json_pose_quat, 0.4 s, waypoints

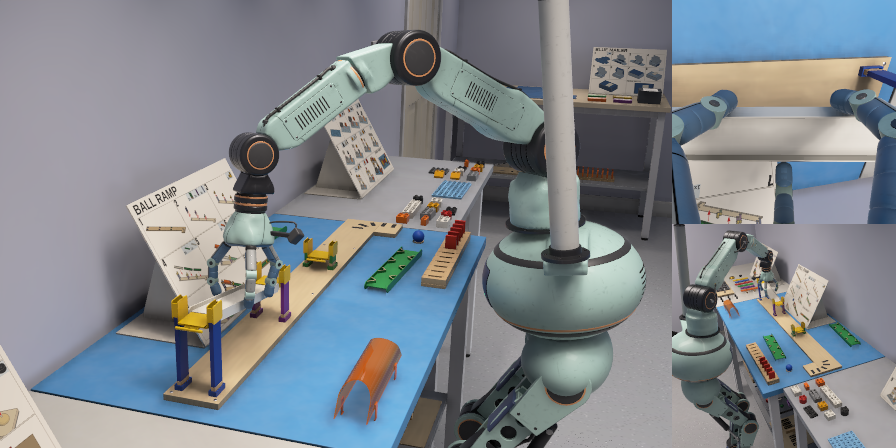R 442 474 125, 1 17 -98, 50 85 15, 90, tips 0 -52 146, 46 26 147, -47 27 146. Base. Camera -109 1710 679, 28 -91 -30, -95 -30 2
{"arm": {"position": [0.442, 0.474, 0.125], "rotation": [0.019, -0.261, -0.962, -0.085], "gripper": 0.090, "thumb": [0.000, -0.052, 0.146], "index": [0.046, 0.026, 0.147], "middle": [-0.047, 0.027, 0.146]}, "base": [0.000, 0.000, 0.000]}

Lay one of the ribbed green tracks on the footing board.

{"arm": {"position": [0.444, 0.466, 0.136], "gripper": 0.091, "thumb": [0.000, -0.053, 0.146], "index": [0.047, 0.027, 0.147]}}
